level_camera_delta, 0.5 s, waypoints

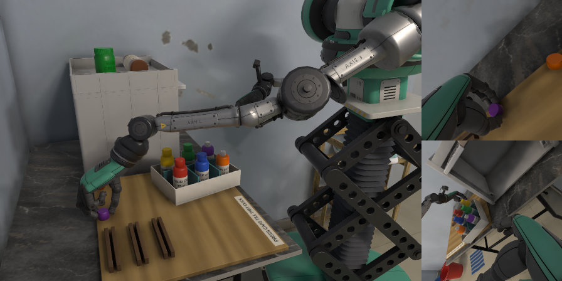R 140 312 1055, 12 20 -97, -93 37 -4, 96, tips 15 -12 123, 21 106 124, 4 106 125, -13 107 122, -28 104 102. L -241 416 622, 0 100 0, 97 0 24, 20, tips 15 -29 125, 24 -63 127, 6 -64 126, -9 -40 66, -21 -40 59. Base. Camera 1146, 0 37 93, 100 -1 0

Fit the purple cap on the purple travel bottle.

R500500500t500500500 L500500500500500500483t501485495i498509496m500507497r500500497l500500497 B500500500
